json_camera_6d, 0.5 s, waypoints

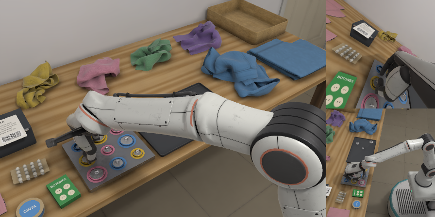R -231 134 942, -1 76 65, -49 -57 66, 1, tips 24 51 153, 25 84 157, 9 62 102, -14 58 92, -31 55 83. Camera 1529, 2 -76 -65
{"arm": {"position": [-0.231, 0.134, 0.942], "rotation": [-0.870, 0.311, -0.382, -0.492, -0.573, 0.655], "gripper": 0.001, "thumb": [0.024, 0.051, 0.153], "index": [0.025, 0.084, 0.157], "middle": [0.009, 0.062, 0.102], "ring": [-0.014, 0.058, 0.092], "little": [-0.031, 0.055, 0.083]}}

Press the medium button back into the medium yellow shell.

{"arm": {"position": [-0.230, 0.161, 0.958], "rotation": [-0.870, 0.312, -0.382, -0.493, -0.570, 0.658], "gripper": 0.003, "thumb": [0.025, 0.049, 0.155], "index": [0.025, 0.083, 0.157], "middle": [0.009, 0.062, 0.105], "ring": [-0.014, 0.058, 0.093], "little": [-0.030, 0.056, 0.084]}}
